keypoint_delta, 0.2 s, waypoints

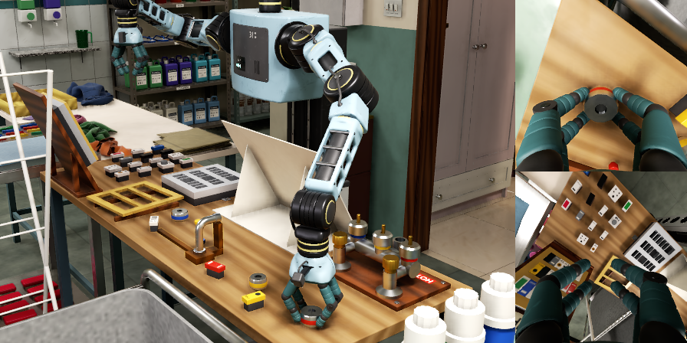R -400 329 2069, 0 100 0, 97 0 -26, 27, tips 19 -22 131, 19 22 131, -19 22 131, -19 -22 131. L 102 665 1149, 0 100 0, -91 0 41, 30, tips 19 23 130, 19 -23 131, -19 -22 131, -19 21 130. Base. Camera 684, 0 31 95, 100 1 0

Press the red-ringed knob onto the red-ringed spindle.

R500500501501500500501500499t500500500i500500500m500500500r500500500 L500479500513501494487501505t500490497i500513496m500512496r500489496 B500500500
